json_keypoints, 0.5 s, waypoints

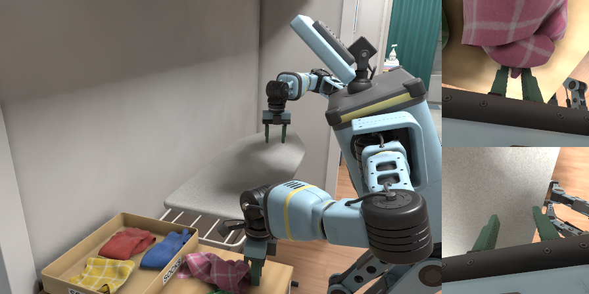R 390 -251 1011, 0 0 -100, -97 -26 0, 55. L 319 429 872, 1 0 -100, 5 -100 0, 21. Base. Camera 179 1155 1466, 29 -90 -33, -95 -30 -1
{"right": {"points": [390.2, -251.3, 1131.3, 426.5, -241.2, 1011.4, 354.3, -260.6, 1011.2]}, "left": {"points": [317.7, 428.7, 992.1, 319.9, 408.1, 872.1, 318.0, 449.5, 872.1]}, "base": [0.0, 0.0, 0.000]}

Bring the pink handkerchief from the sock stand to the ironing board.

{"right": {"points": [390.4, -250.9, 1131.4, 426.8, -240.9, 1011.5, 354.6, -260.3, 1011.3]}, "left": {"points": [317.5, 428.7, 990.1, 319.7, 412.1, 870.1, 318.1, 445.5, 870.1]}, "base": [0.0, -0.2, 0.000]}
